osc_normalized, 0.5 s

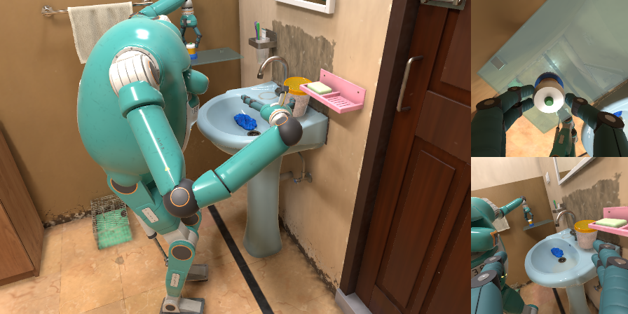R 387 -102 1023, -13 99 -7, 97 11 -21, 126, tips 0 -75 146, 12 74 147, -12 74 147. L 48 734 1001, 0 -1 -100, 94 -35 1, 45, tips 0 31 146, 12 -30 146, -12 -30 147. Base. Camera 310 -1084 1434, -3 85 -53, 100 1 -4

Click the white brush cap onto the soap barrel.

[0.000, 0.000, 0.000, 0.000, 0.000, 0.000, -1.00, 0.000, 0.000, 0.000, 0.000, 0.000, 0.000, 0.000, 0.000, 0.000, 0.002, -0.002, -0.068, 0.000, 0.000, 0.000, 0.60, 0.000, -0.228, -0.111, 0.000, 0.177, -0.064, 0.000, 0.178, -0.070, 0.000, 0.000, 0.000]
